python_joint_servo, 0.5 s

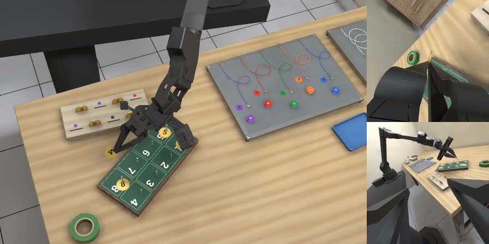R joints 27 0 148 123 59 33, 311 -180 187, 28 94 -19, 95 -30 -10, 66. L joints 26 42 76 61 34 30, 584 100 97, 33 -71 -63, -60 36 -72, 1. Camera 1064 86 960, -51 16 -84, 23 97 5
right.servo_j([0.467, -0.007, 2.584, 2.144, 1.022, 0.577])
right.gripper.move(0.066)
left.servo_j([0.458, 0.730, 1.323, 1.064, 0.598, 0.526])
left.gripper.move(0.001)

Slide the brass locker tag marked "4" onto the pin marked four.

left.servo_j([0.343, 0.861, 1.198, 1.334, 0.734, -0.036])
left.gripper.move(0.000)
